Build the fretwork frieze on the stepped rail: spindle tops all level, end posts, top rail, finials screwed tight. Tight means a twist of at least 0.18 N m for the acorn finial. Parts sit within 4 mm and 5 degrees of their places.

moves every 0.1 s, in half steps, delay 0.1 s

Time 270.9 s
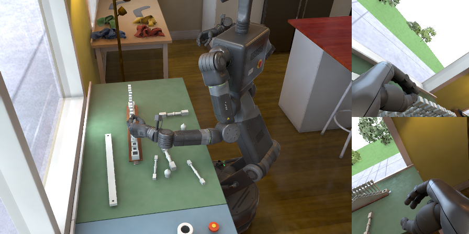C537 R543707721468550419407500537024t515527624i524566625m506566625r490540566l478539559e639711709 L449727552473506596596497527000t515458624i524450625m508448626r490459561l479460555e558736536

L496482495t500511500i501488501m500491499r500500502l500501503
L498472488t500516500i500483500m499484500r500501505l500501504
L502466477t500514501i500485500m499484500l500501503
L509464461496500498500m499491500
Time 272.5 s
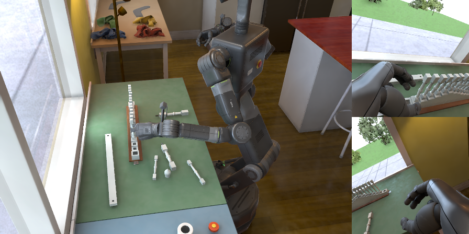C537 R542706721468550420407500537024t515527624i524566625m506566625r490540566l478539559e639711709 L460732538485563576598503517032t515477625i524430625m507429625r490460566l478461560e566721515

L522528492458506496500
L520526493458508496500
L520528493458508496500
L520530493458508494500
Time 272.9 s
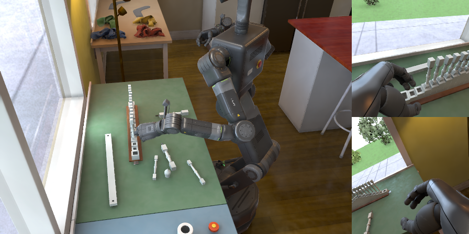C537 R542706721468550420407500537024t515527624i524566625m506566625r490540566l478539559e639711709 L465737535489581557599505512032t515477625i524430625m507429625r490460566l478461560e570717512

L520532493456506495500
L522532495456508495500
L520532493458508496500
L522532492459508495500
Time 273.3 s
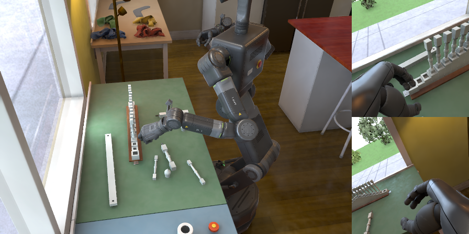C537 R542706721468550420407500537024t515527624i524566625m506566625r490540566l478539559e639711709 L469744533494594533600504506032t515477625i524430625m507429625r490460566l478461560e572714511

L522538492459506495500
L517552496459506495500
L511564501463506497500
L504562502472506498500
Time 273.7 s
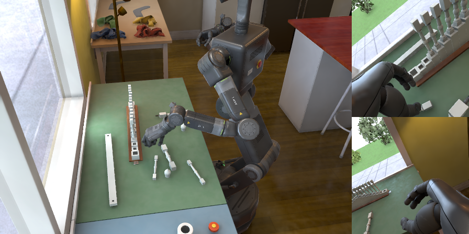C537 R542706721468550420407500537024t515527624i524566625m506566625r490540566l478539559e639711709 L474751531498600507600502501032t515477625i524430625m507429625r490460566l478461560e574714512

L501548502482504497500
L497526500
L498510501497500500500
hold
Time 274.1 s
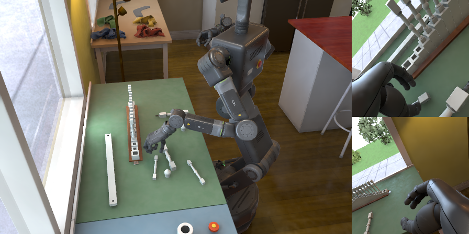C537 R542706721468550420407500537024t515527624i524566625m506566625r490540566l478539559e639711709 L475761530500600493600500498032t515477625i524430625m507429625r490460566l478461560e575718516

hold
hold
L497508500
L497516503
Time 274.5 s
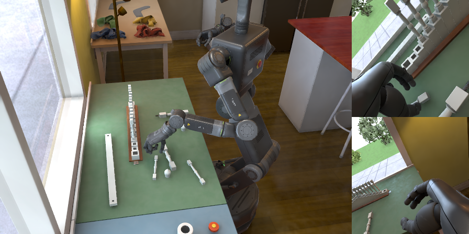C537 R542706721468550420407500537024t515527624i524566625m506566625r490540566l478539559e639711709 L475761530499600493600500498032t515477625i524430625m507429625r490460566l478461560e575718516

L497530503
L498536504
L498536501
L498532501t500496500i500503500m500503500
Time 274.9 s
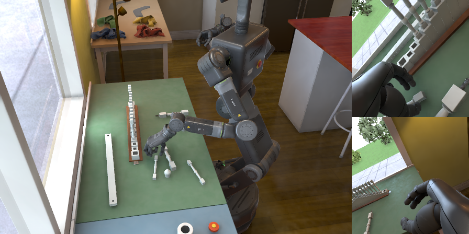C537 R542706721468550420407500537024t515527624i524566625m506566625r490540566l478539559e639711709 L475767531500600493600500498032t515477625i524430625m507429625r490460566l478461560e575719518

L499526498t500495499i500502500m500501500
L499522498t501488498i500505499m500505499r500499498l501500498
L497512500t500498500i500501500m500501500r500499500l501500500
Lt500494498i500504499m500504499r500500499l500500499
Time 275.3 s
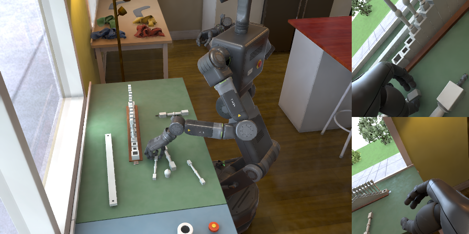C537 R542706721468550420407500537024t515527624i524566625m506566625r490540566l478539559e639711709 L475771531499600493600500498021t516469624i524434625m507433625r490460565l479461559e576720520

Lt499505501i500499501m500500501r500500501l500500501
Lt499501501i500501501m500502501
Lt500499501i500504500m500504500
Li500507500m500505500
Lt500495500i500506500m500505500
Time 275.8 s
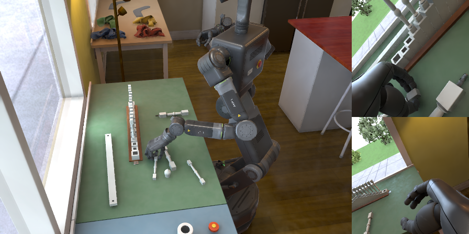C537 R542706721468550420407500537024t515527624i524566625m506566625r490540566l478539559e639711709 L475772531499600493600500498019t515470624i524436626m507436625r490460566l479461559e575720520

Lt500496500i500506500m500505500
L498500501499500498500t500501500i500501499m500506500
Lt500495499i499504499m500502499
Lt501485495i499507497m499505497r500500498l500500498
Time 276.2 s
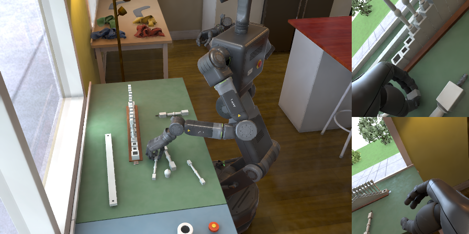C537 R542706721468550420407500537024t515527624i524566625m506566625r490540566l478539559e639711709 L475772531500600493600500498013t515469625i524441626m507441626r490460566l479461559e575720520

Lt502476491i498511496m499508495r500500497
Lt503476491i498511496m499509495l501500497
L497498500i498512496m499510495r500500497
L499486498r500500497l501499498
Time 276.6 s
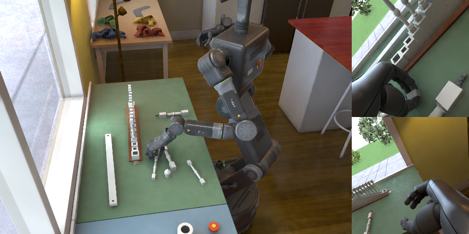C537 R542706721468550420407500537024t515527624i524566625m506566625r490540566l478539559e639711709 L475772531500600493600500498010t515466624i524442625m506441625r490460563l479461557e575720520

L497470500l500500498
L494444500506500500500r500500497l500500498
L490426501511498501500
L483426499523498502500r500499497l500499498
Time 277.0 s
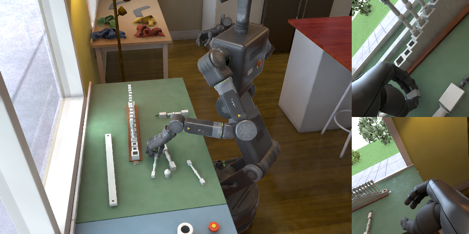C537 R542706721468550420407500537024t515527624i524566625m506566625r490540566l478539559e639711709 L474767531500600494600500498010t515466624i524442626m506441625r491460560l479460554e575719518

L477440501534496503500
L472454500541496502500
L472458500544496502500r499499499l500499498
L470460502544498502500
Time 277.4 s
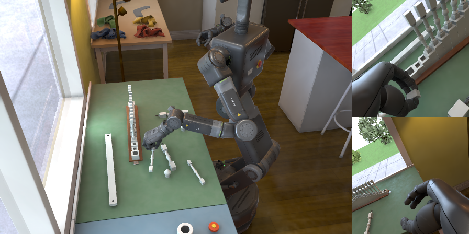C537 R542706721468550420407500537024t515527624i524566625m506566625r490540566l478539559e639711709 L471755532498599512600502501010t515466624i524442626m506441625r491459557l479459552e572715512

L473462502544498502500
L473462502541496502500r500499499
L474462501541496502500
L474462504542496504500
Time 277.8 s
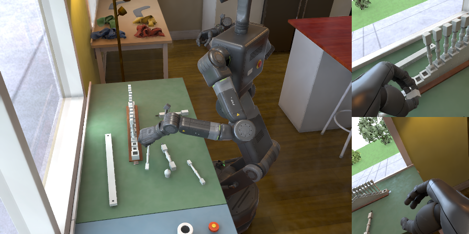C537 R542706721468550420407500537024t515527624i524566625m506566625r490540566l478539559e639711709 L466747533496592539600503503010t515466624i524442626m506441625r490458556l478459551e569714508

L474464504544496502500
L474466504544496502500
L474466504541496502500
L474466504542496504500
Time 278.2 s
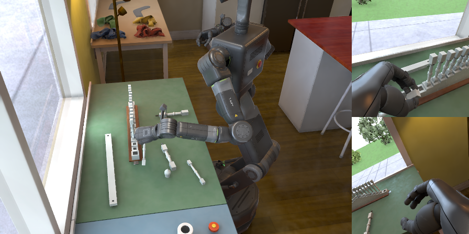C537 R542706721468550420407500537024t515527624i524566625m506566625r490540566l478539559e639711709 L461740534493578563600504507010t515466624i524442626m506441625r490458556l478459551e565715508

L474464504542496504500
L474466504544496502500
L474466506544498502500
L474466506541498502500
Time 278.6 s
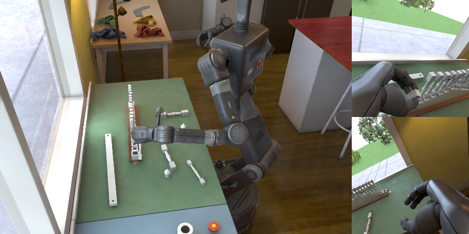C537 R542706721468550420407500537024t515527624i524566625m506566625r490540566l478539559e639711709 L457733535490557581599504510010t515466624i524442626m506441625r490458556l478459551e561720510

L472466508541496502500
L471464506541496502500
L472468510544496502500
L474484519541496502500t504477491i497513495
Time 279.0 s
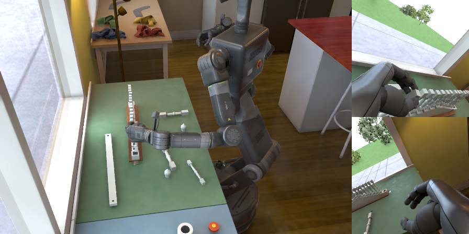C537 R542706721468550420407500537024t515527624i524566625m506566625r490540566l478539559e639711709 L452725537487533593599502513010t515466624i524442626m506441625r490458556l478459551e556724514

L478506529538496502500
L483522533525498502500
L490526529517500501500
L496518517506500500500
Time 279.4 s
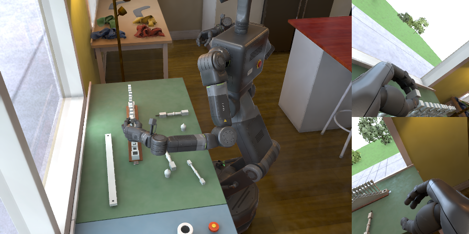C537 R542706721468550420407500537024t515527624i524566625m506566625r490540566l478539559e639711709 L448724541485510598599501515010t515466624i524442626m506441625r490458556l478459551e552730521

hold
hold
L498500501
hold
hold
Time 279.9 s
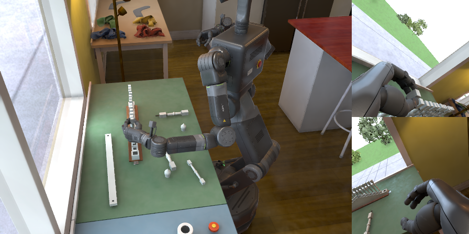C537 R542706721468550420407500537024t515527624i524566625m506566625r490540566l478539559e639711709 L447726543485507599599500515010t515466624i524442626m506441625r490458556l478459551e552732524

L498506504503498497500
L498514507503494495500
L498518507503494495500
L497516505503496497500
L497514503
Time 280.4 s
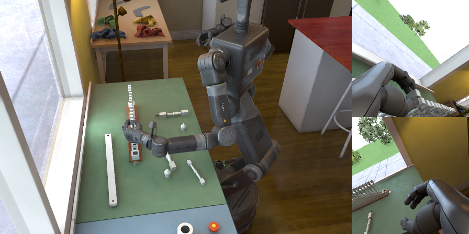C537 R542706721468550420407500537024t515527624i524566625m506566625r490540566l478539559e639711709 L447728544482506598598498518010t515466624i524442626m506441625r490458556l478459551e553732525

L498512501
L497508500
hold
hold
